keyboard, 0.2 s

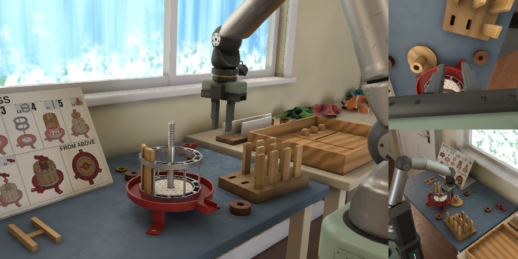R 81 237 1032, -1 100 0, 84 1 -54, 29. Base. Camera 434, 1 23 97, 100 -3 0

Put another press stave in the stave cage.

> d49 f19 s2 e8
